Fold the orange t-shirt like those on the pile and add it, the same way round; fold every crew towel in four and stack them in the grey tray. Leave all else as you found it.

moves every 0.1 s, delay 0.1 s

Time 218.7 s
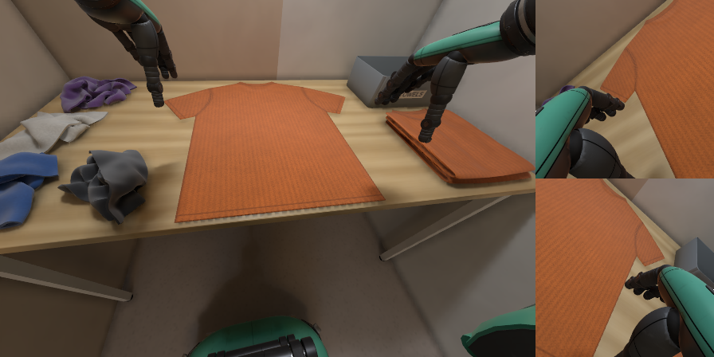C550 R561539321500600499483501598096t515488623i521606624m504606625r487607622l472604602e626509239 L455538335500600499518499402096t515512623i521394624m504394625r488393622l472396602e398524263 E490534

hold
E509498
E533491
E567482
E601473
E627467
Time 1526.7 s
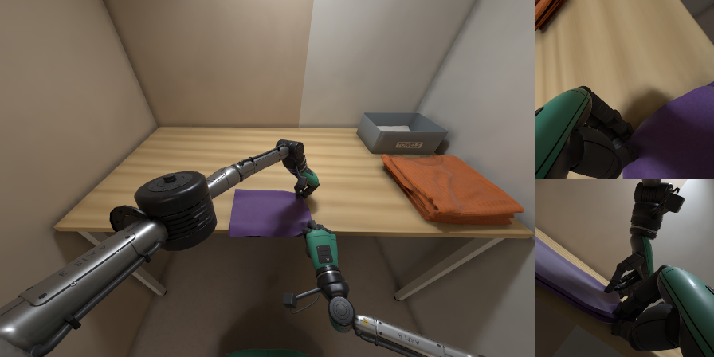C541 R530623325495564577494423564000t516540625i522554627m504555626r487547622l473549610e608586237 L531622362478597507404480482001t515463624i522446627m502448628r487453622l473451610e467554293 E500534

R498493500502500493500 L497492499502499499500
R497491500502500492500 L497490499502499499500i497530485
R497490499503500491500 L496489499502499498500
R496490499503499489500 L495489499501499498500
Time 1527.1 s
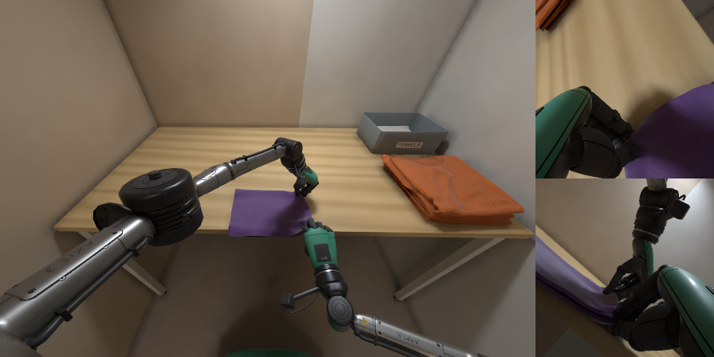C541 R530620325502562578486422562000t516540625i522554627m504555625r487547622l473549610e608586238 L530619362479597509404481480001t515463624i521445627m502447628r487453622l473451610e461554295 E500534

R496490500503499488500 L494487499501499498500
R495489500502499487500 L493486500
R494489500503499486500 L492486500500500498500
R493489499503499485500e497500508 L492486500500500498500
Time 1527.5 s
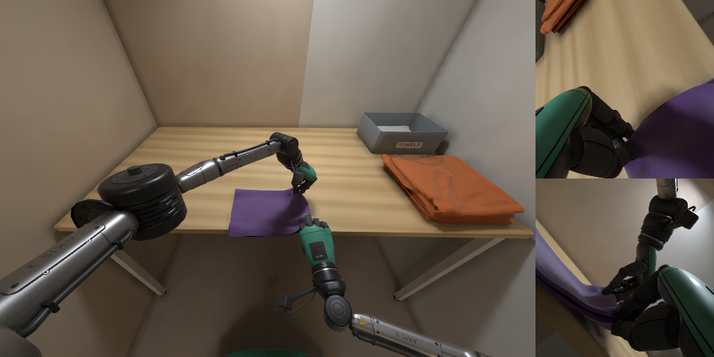C541 R529617325509558581475423558000t516540625i522554627m504555625r487547622l473549610e607587239 L528615362482598511404484478001t515462624i521445627m502447628r487453622l473451610e454552296 E500534

R492488500503499485500 L491485500500501497500
R491487500502498485500 L490485500501501496500
R490488500502498484500 L488486500501500496500
R489487500502498484500 L487486500500500496500
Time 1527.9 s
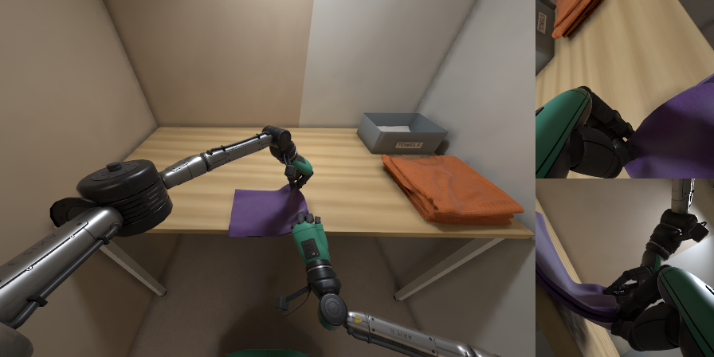C541 R526612325520552583458428555000t516540625i522554627m504555625r487547622l473549610e606587242 L525609362485598511403488479001t515462624i522445627m502447628r487453622l473451610e447551297 E500534

R488488500502498484500 L487486501500501496500
R487488500502498485500 L487488501501501495500
R487489500502498485500 L486489500501501495500e478499498
R487490500502498485500 L485490500501501494500e477499497
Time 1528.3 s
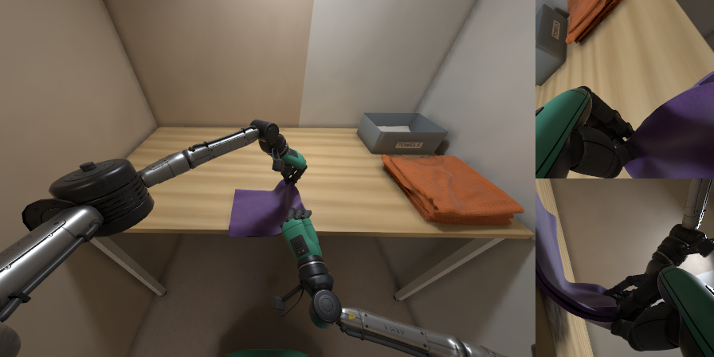C541 R521606326529543586439439551000t516541625i522554627m504554625r487547622l473549610e603589245 L520603362492599513402495480001t515462624i522445627m502447628r487453622l473451610e438551296 E500534

R487491500502498484500 L484490500501501493500
R487492500501498484500 L483490500501501493500
R486492500501497484500 L482491500501501493500
R486493500501497485500 L483493500501501492500
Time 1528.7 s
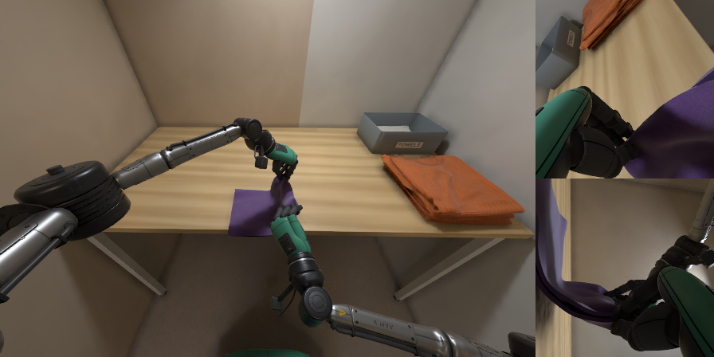C541 R517602326535534587427451548000t517541625i522554627m504554625r487547622l473549610e600590248 L514599362500599515402503481001t515462624i522444627m502447629r487453622l473451610e429551295 E500534

R486493501501498485500e490501513 L483496500501501493500
R487495501501498484500 L482498500501501493500
R486496500501498484500 L482500501501501494500m504520489
R485499500500497484500 L481502501501501494500
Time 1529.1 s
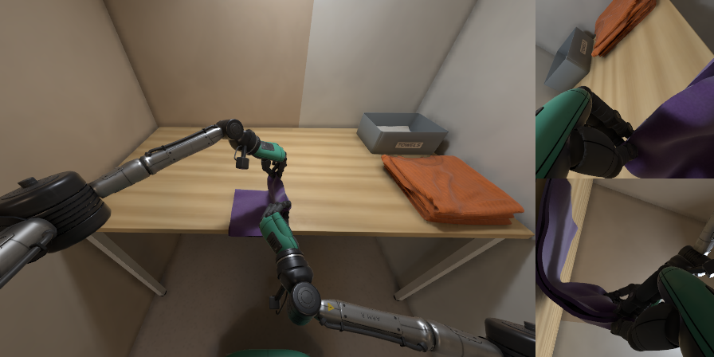C541 R511599326539523589416470545000t517541625i522554627m504554625r487547622l473549610e596591253 L507597362512598517403514483001t515461624i522444627m502446629r487453622l473451610e421554291 E500534

R485500500500497485500 L482502500501501494500
R485502500500498485500 L481504500501501494500
R484502500500498484500 L482503500501501494500
R484502500499498484500i496469484 L482504500501500494500
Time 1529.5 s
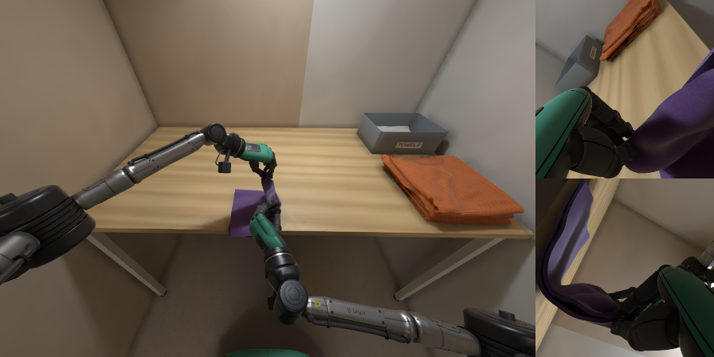C541 R505599326540514591410490542000t517541625i522554627m504553625r487547622l473549610e590593257 L500598362520596518404523485001t515461624i522444627m502446629r487453622l473451610e415558287 E500534

R484503500499498484500 L483506500501500494500
R483504500500498485500 L484508501501501494500
R483505501500497485500e484500512 L484509501501501494500
R483505501499497485500e485499513 L485511500501501493500
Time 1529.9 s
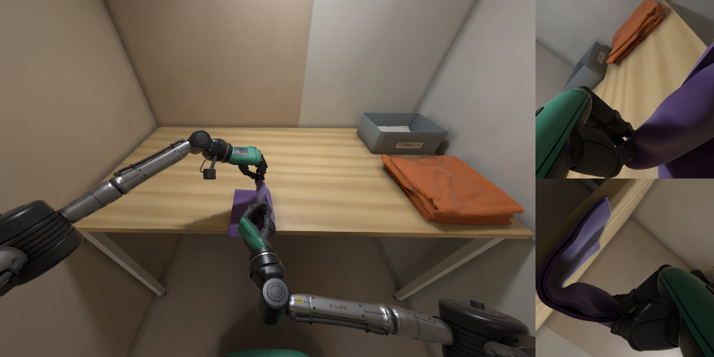C541 R499600326540506591409508539000t517541625i522555627m504553625r487547622l473549610e584594261 L494599362527594519406530485001t515461624i522444627m502446629r487453622l473451610e410562283 E500534

R484508500499497485500 L485511500501501494500
R484510500499497486500 L486511500501501494500
R485511500499498487500 L488509500501501495500
R486511500499498488500 L490509499501501496500
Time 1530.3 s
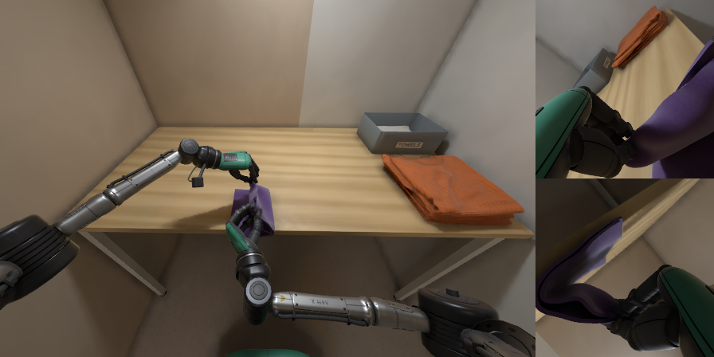C541 R491603327536498593411530535000t517541625i522555627m504553625r487547622l473549610e578594265 L487604363537591520409540488001t515460624i522444627m502446629r487453622l473451610e408567279 E500534

R487511500499498489500 L491508499501500497500e497504495
R488511500499498491500 L492508499501500497500e497503496
R489510500499499492500 L494506500500500497500
R490510500499499493500 L494506500500501497500
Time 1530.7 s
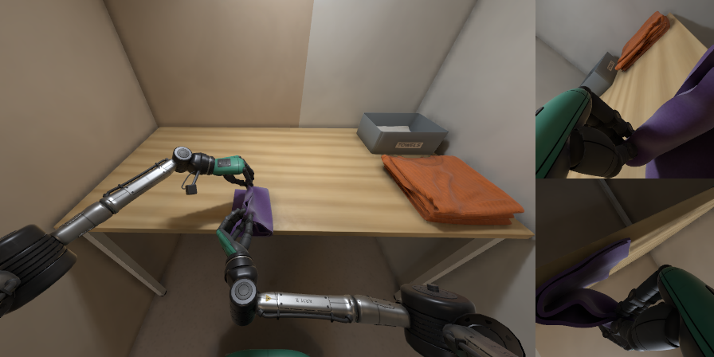C541 R486607327534493594416543533000t517541625i522555627m504553625r488547622l473549610e572595266 L484607362541589521411544489001t515460624i522444627m502446629r487453622l473451610e407569277 E500534

R491508500499499494500 L496504500
R493507500499499496500 L497503500
R495505500499500497500 L498502500500500499500
R497503500 L498502500
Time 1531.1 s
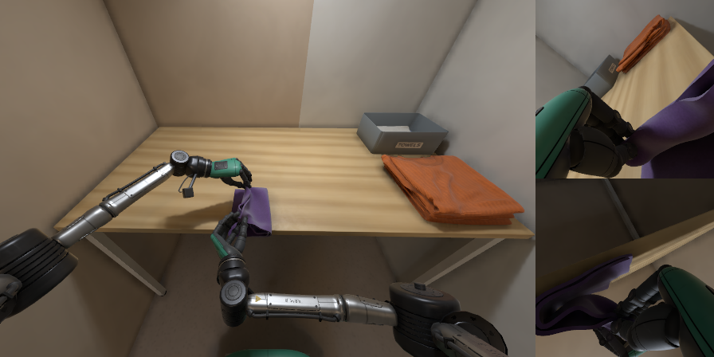C541 R482611327532491594420551532000t517541625i522555627m504553625r488547622l473549610e567595267 L482609362544587521412547490001t515460624i522444627m502446629r487453622l473451610e407571276 E500534

R499501499500500499500
hold
hold
R500500500
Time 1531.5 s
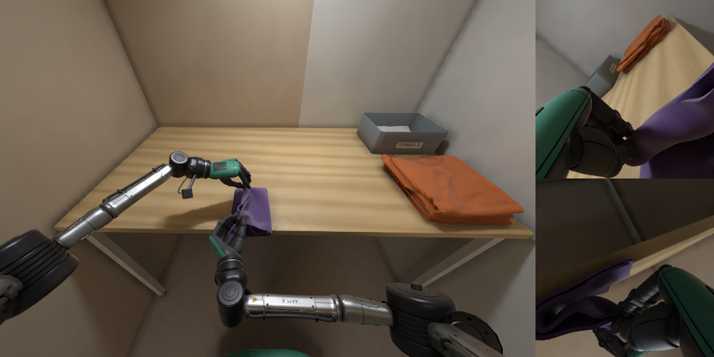C541 R481612327532491594421553532000t517541625i522555627m504553625r488547622l473549610e566595267 L481610363545587521413548489001t515460624i522444627m502446629r487453622l473451610e408571276 E500534

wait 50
R499501500 L500501500
R498502500500500499500 L499502500501500499500
R496504500500500497500 L497504499
R495505500500500496500 L496506499500500498500
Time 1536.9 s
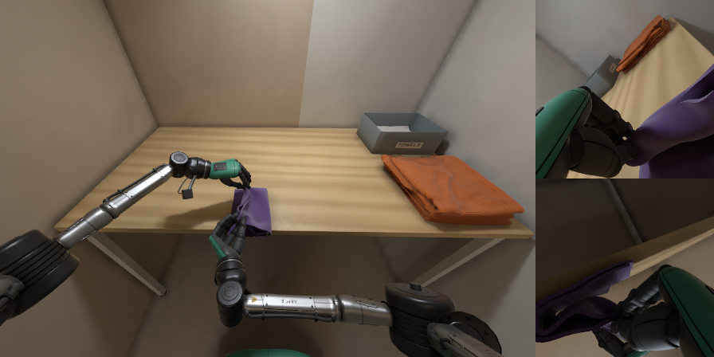C541 R481612327532491594421553532000t517541625i522555627m504552625r488547622l473549610e566596267 L481610363545586521413548490001t515460624i522444627m502446629r487453622l473451610e408572276 E500534

R494506500500500496500 L495507500500500498500
R494507500500500496500 L496508500501500498500
R495507499500499496500 L496508500501500498500
R495507499499499495500 L496508500500500498500
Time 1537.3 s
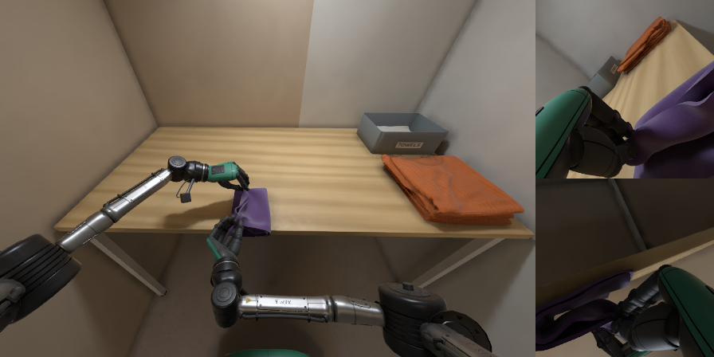C541 R478615327531489594425557532000t517541625i522555627m504552625r488547622l473549610e563596267 L479613363548585522414550490001t515460624i522444627m502445629r487453622l473451610e408573275 E500534

R496507500499500495500 L496508500500500498500
R497506500500500496500 L497508500500501498500
R498504500500500497500 L498506500500501498500
R499502500 L499503500
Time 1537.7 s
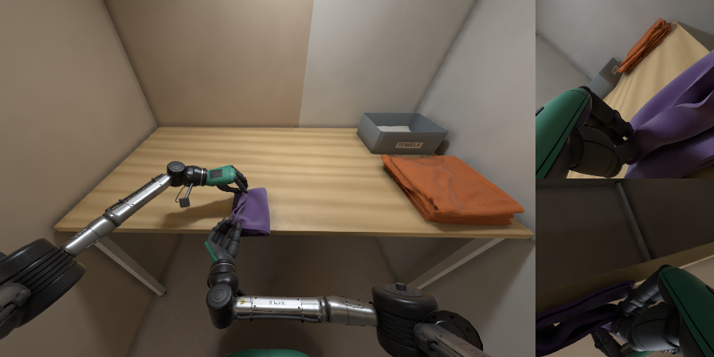C541 R477617327530487594428562531000t517541625i522555627m504552625r488547622l473549610e560596267 L478616363550584522416553491001t515460624i522444627m502445629r487453622l473451610e409575275 E500534

R499501500 L499502499
L500501499m504521488
hold
hold
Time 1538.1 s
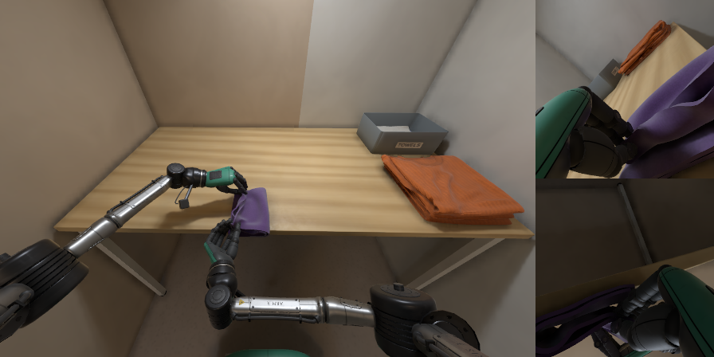C541 R476618327530487594429563531000t518541625i522555627m504552625r488547622l473549610e559596267 L478617363551583522416554491001t515460624i522443627m502445630r487453622l473451610e410576275 E500534

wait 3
R501499500t503538478i496473487m500492495r500502500l499502500
R501499499t500517491i498492496m500502498r499511501l498509501
R501498499t498493498i499506498m500511500r499516501l499516500 L500500500
R501498498t498486500i499510498m500513501r500516500l501517499
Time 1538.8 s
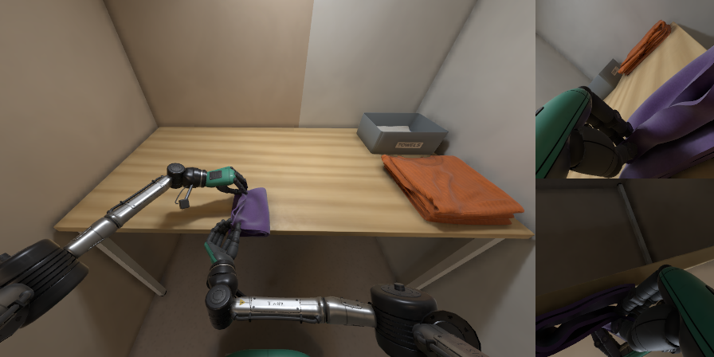C541 R476618327530487594429563531000t517542624i522557627m504555624r487553622l471555610e560596267 L478617362551583522416554491001t515460624i522443627m502445630r487453622l473451610e410576275 E500534

R501498497t498483501i499510498m500512502r501511499
R501498496i499509499m500509501
R500498496t499496500
R499498496t500501500m501503500
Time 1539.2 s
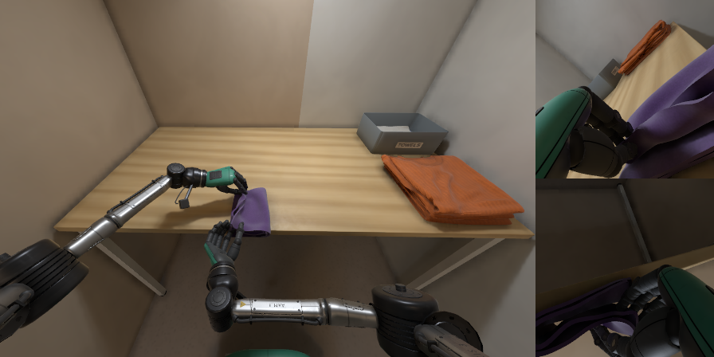C541 R477617326530487594429563531026t515526624i521568625m504568625r488566622l473569609e560596267 L478617363551583522416554491001t515460624i522443627m502445630r487453622l473451610e410576275 E500534

R499498495m501501500
R499498494i500499500m501499500
R498499492
R497499491i500498500m500498500
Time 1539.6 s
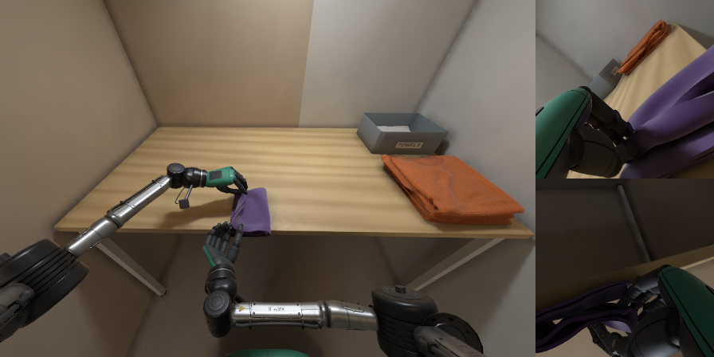C541 R477617323530487594429563531027t515527624i521570625m504570625r488567622l473569609e560597266 L478617363551583522416554491001t515460624i522443627m502445630r487453622l473451610e410576275 E500534

R498500490i499498500m500497500e498500500
R498500489i499498500
R498500489i499497500m500497500
R498500488m500497500
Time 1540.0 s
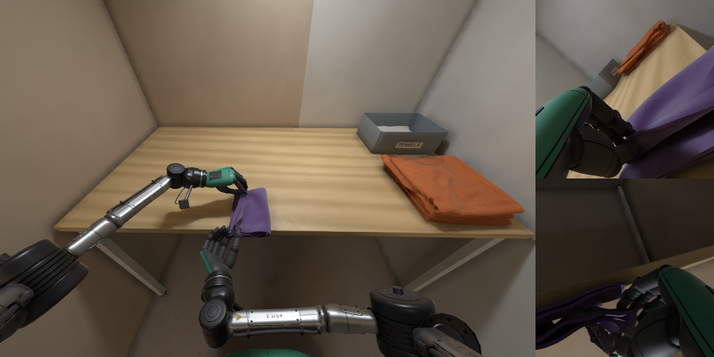C541 R476617320530487594429563532026t515527624i521569625m504568626r488567622l473569609e559597266 L478617362551583522416554491001t515460624i522444627m502445630r487453622l473451610e410576275 E500534

R499500487i500496500
R499500487m501497499
R499500490i500498500
R500500495i500501500m500500499
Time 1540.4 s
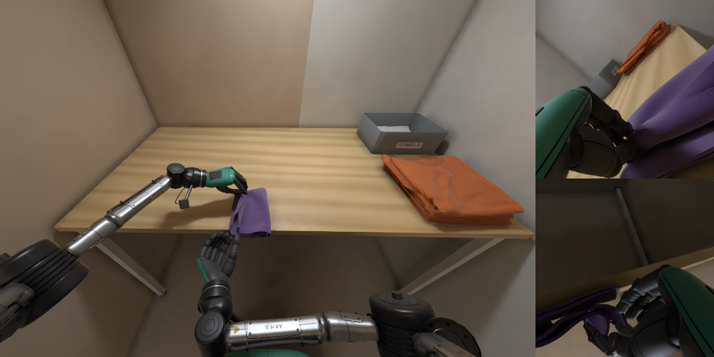C541 R475617316530487594429563531023t515527624i521565625m504566626r488567622l473569609e559598264 L478617362551583522416554491001t515460624i522444627m502445630r487453622l473451610e410576275 E500534

R500500498m500501500
hold
hold
hold
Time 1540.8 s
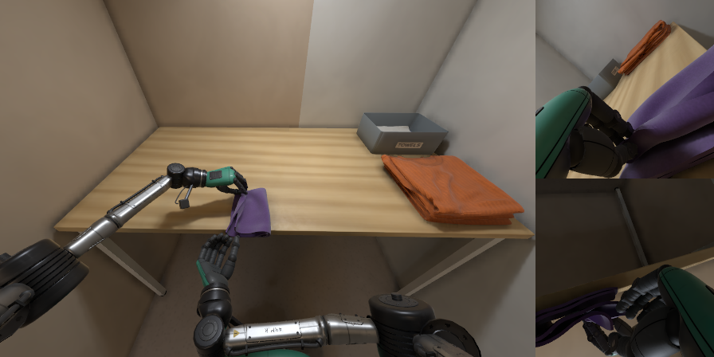C541 R475617314530487594429563531024t515527624i521566625m504566625r488567622l473569609e559598264 L478617363551583522416554491001t515460624i522444627m502445630r487453622l473451610e410576275 E500534

hold
hold
Rt500494500i500506500m500506500r500506500l500506500 L499500500t505464479i497528487m503518489r500498500l499498500
R500499499500500501500t500489500i500511500m500512500r500511500l500510500 L498500500t502483492i499509497m502505494r500491501l498492501
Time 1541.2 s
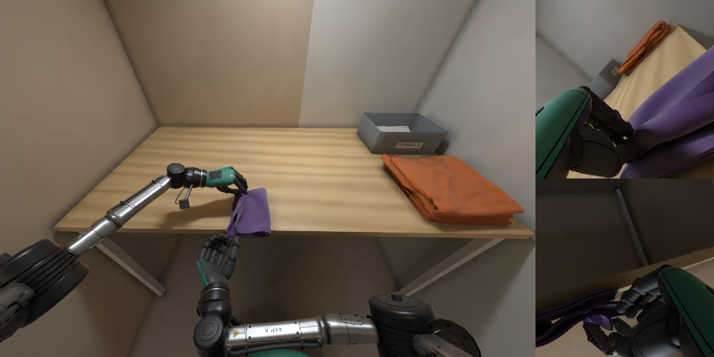C541 R475617314530487594429563531024t515527624i521566625m504566625r488567622l473569609e559598264 L478617363551583522416554491001t515460624i522443627m502445630r487453622l473451610e410576275 E500534

R501499499500500503500t500484500i500516500m500516500r500516500l500513500 L497499500t500507500i499494498m502492496r500482501l499483500
R501500499500501505500t500484500i500516500m500516500r500514500l500513501 L496499500t500516501i499492498m501487498r499481500l500481500
R501500499501501507500r500510500 L496499499t500518501i499487497m501487497r501487500
R501500498501501508500i500505500 L496499499t500515501i500490499r501493499l501493499
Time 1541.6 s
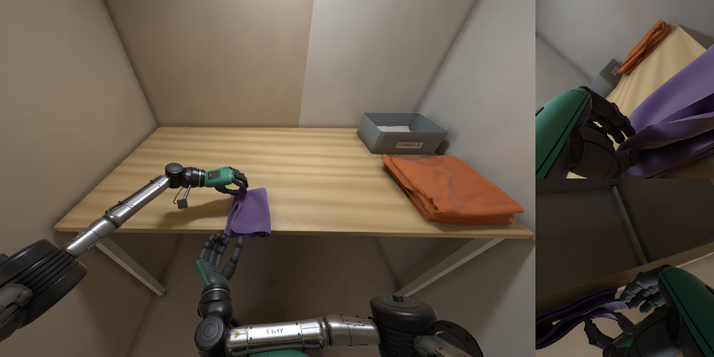C541 R476617314531488594426559532060t515510625i521585625m504585625r488584622l472586610e559599263 L476617363551583522416554491018t515469624i521437626m503435626r487435622l471433610e410576275 E500534

R502499498501500510500l500502499 L495497499t500505500i500495500m501497499
R502499498501501512500 L494497499t500499500i500500501m500501500r500498500
R502499498501501513500 L494497499
R502500497501501515500 L493497499i500501500
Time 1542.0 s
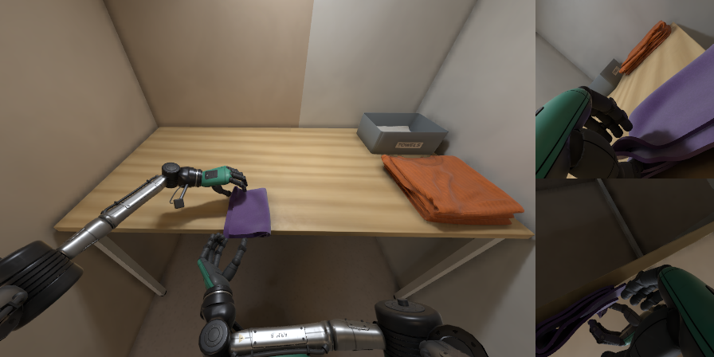C541 R476617313534492594418547534066t515506624i521587625m504588625r488587622l473586610e561599262 L474616362551583522416554491032t515477624i521430626m504430625r488430622l472429609e408575274 E500534

R503500497501501517500 L492496499
R504499498501501518500 L492495499
R503499498501501518500e507501497 L492494499
R503500498501502518500 L492493499
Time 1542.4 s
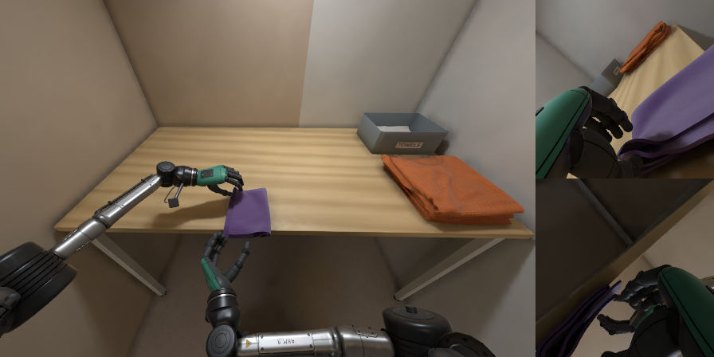C541 R478617312536500593410526535066t515506624i521587625m504588625r488587622l473586610e564600259 L471615362551583522416554491030t515476624i521430625m504431625r488430622l472429609e407575273 E500534

R503500499501502519500 L492493500
R503500500501502519500 L492492499
R504500500500502519500 L492490499
R504501500500502519500 L494489499e492493498
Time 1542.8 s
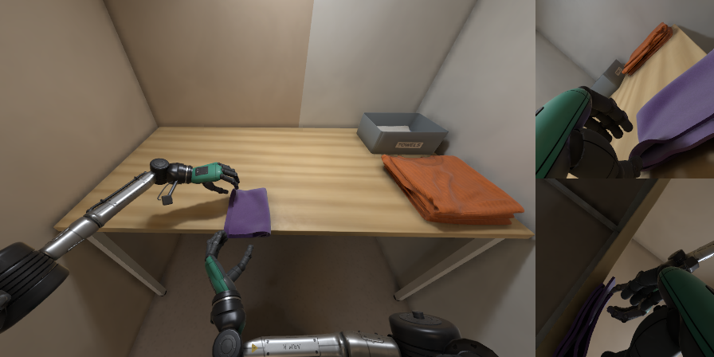C541 R479617312538509592407501538066t515506624i521587625m504588625r488587622l473586610e567601257 L468612361551583522416554491030t515476624i521430625m504431625r488430622l472429609e405574272 E500534

R504502500500502519500 L496491500
R503502500501502519500 L499495500500500501500
R503502500501502519500e503500497 L500496500500500502500
R504503499500502518500 L501495499499500503500
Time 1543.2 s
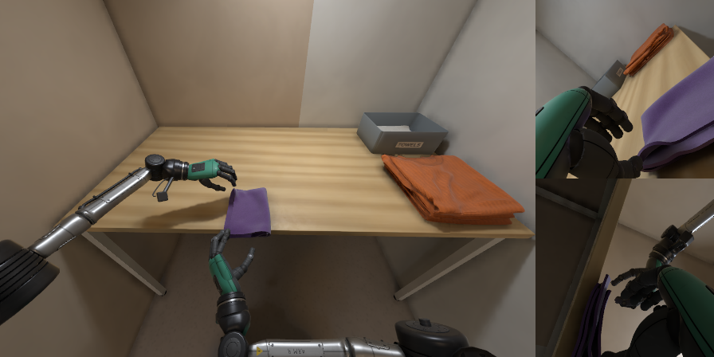C541 R480618312536520591412476540066t515506624i521587625m504588625r488587622l473586610e568602255 L466609361550584522416553491030t515476624i521430625m504431625r488430622l472429609e402571272 E500534

R504503500500502518500 L502493499498500505500
R504504500500502519500 L502492499498500506500
R503503500500502519500 L503490499498500507500
R504503500500502519500 L504490498497500507500
